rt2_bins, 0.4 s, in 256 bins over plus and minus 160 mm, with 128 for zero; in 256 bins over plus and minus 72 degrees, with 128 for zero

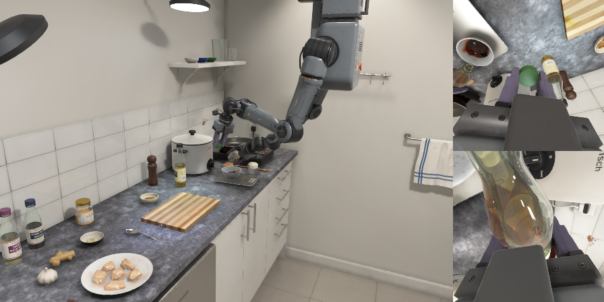R 578 -165 85, 84 -9 -54, 55 4 84, 68. L 516 157 255, 31 -3 -95, 57 80 16, 31. Base. Camera -234 1686 708, 40 -87 -28, -91 -42 1

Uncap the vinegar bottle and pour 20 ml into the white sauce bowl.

0 128 128 129 127 128 128 98 128 128 128 128 128 128 255 128 128 128
